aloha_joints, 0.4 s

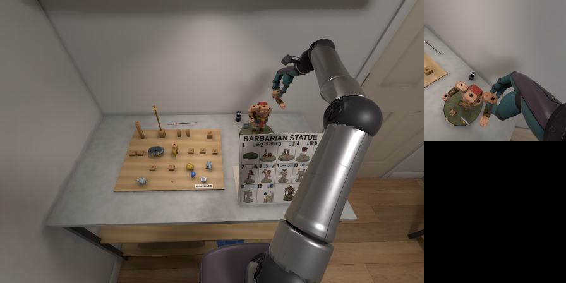R joints 31 54 28 40 0 63 -30, 735 -165 279, -9 11 -99, 97 23 -7, 19, tips 15 28 124, 24 63 125, 5 60 125, -10 43 56, -22 42 51. Torso joints 716. Base. Camera 22 150 760, 66 -2 -75, -3 -100 0
[0.539, 0.949, 0.482, 0.694, 0.008, 1.100, -0.522, 0.20, 0.015, 0.028, 0.124, 0.024, 0.063, 0.125, 0.005, 0.060, 0.125, -0.010, 0.043, 0.056, -0.022, 0.042, 0.051, 0.716, 0.000, 0.000, 0.000]

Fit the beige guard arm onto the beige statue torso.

[0.575, 0.931, 0.467, 0.892, 0.005, 0.869, -0.384, 0.04, 0.017, 0.052, 0.116, 0.021, 0.047, 0.120, 0.006, 0.050, 0.120, -0.010, 0.043, 0.056, -0.022, 0.042, 0.051, 0.716, 0.000, 0.000, 0.000]
